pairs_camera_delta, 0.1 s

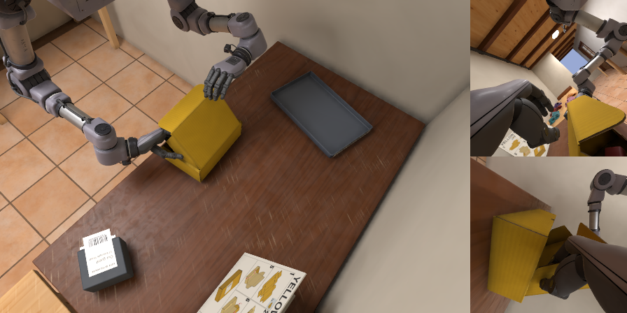R -176 -14 985, 89 45 11, 37 -84 39, 0, tips 15 34 124, 20 47 125, 5 50 124, -13 67 121, -32 65 109. L -71 -195 950, -38 88 29, 44 -11 89, 30, tips 15 -24 125, 22 -69 125, 5 -69 125, -13 -70 121, -33 -70 109. Base. Camera 1769, 5 -48 -87

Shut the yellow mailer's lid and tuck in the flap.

R: position x=+0 y=+0 z=+2 rotation rx=+0.2 ry=-0.4 rz=-0.2 thumb thumb_x=+3 thumb_y=+13 thumb_z=-4 index index_x=-1 index_y=-7 index_z=-3 middle middle_x=+0 middle_y=+0 middle_z=+0 ring ring_x=+0 ring_y=+0 ring_z=+0 little little_x=-1 little_y=+0 little_z=+0 | L: position x=-13 y=+32 z=-10 rotation rx=+3.4 ry=-3.6 rz=+2.2 grip=-1 thumb thumb_x=+0 thumb_y=+0 thumb_z=+0 index index_x=+0 index_y=+0 index_z=+0 ring ring_x=+0 ring_y=+0 ring_z=+0 little little_x=+0 little_y=-1 little_z=+0 | base forward=+0 left=+0 turn_left=+0.0
